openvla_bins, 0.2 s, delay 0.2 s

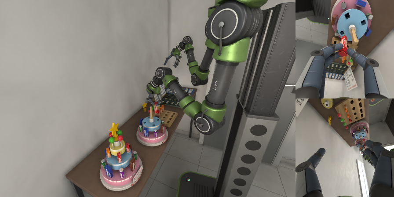R 196 -298 1209, -43 90 -2, 65 29 -70, 100, tips 0 -59 146, 12 58 147, -12 58 147. L 49 31 934, 12 79 60, -96 -6 27, 9, tips 0 13 145, 12 -13 146, -12 -13 147. Base. Camera 1514, -5 -90 -42

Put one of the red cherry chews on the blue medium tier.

128 128 128 128 128 128 202 128 128 128 128 128 128 128 128 128 124 147 131 128 137 133 0 128 128 128 128 128 128 128 128 128 128 128 128
